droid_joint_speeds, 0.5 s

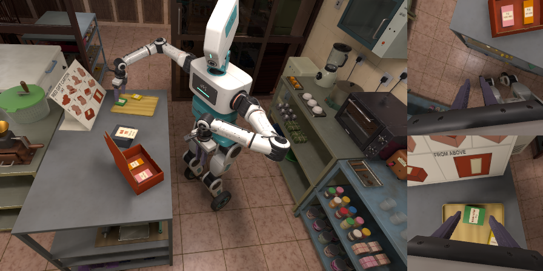R joints 109 89 -122 91 82 -72 55, 395 -598 66, 11 -14 -98, -78 -63 0, 85. L joints 109 65 -99 130 101 -91 64, 341 250 185, 0 0 -100, 0 -100 0, 30. Torso joints 384. Base. Camera 828 751 1073, -49 -50 -71, -78 62 9

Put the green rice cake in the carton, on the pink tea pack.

[-0.09, -0.04, -0.04, -0.03, 0.01, 0.13, 0.05, 0.34, 0.00, 0.00, 0.00, 0.00, 0.00, 0.00, 0.00, 0.76, 0.000, 0.000, 0.000, 0.000]
